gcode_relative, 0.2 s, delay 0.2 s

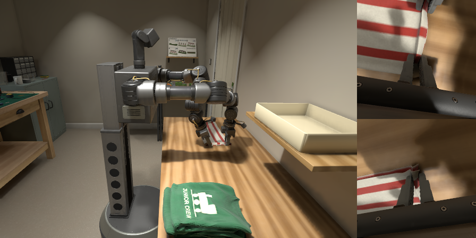R 581 -44 14, 0 10 -100, 6 -99 -10, 12. L 473 -54 16, 45 12 -88, 6 -99 -10, 13. Base. Camera 278 -1145 566, 0 94 -34, 100 1 2

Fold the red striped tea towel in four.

T1 G91 G1 X0.0 Y0.6 Z1.0 A0.4 B-0.2 C-0.1 S8.2
T2 G91 G1 X-0.1 Y0.7 Z0.1 A0.0 B0.0 C0.0 S7.4
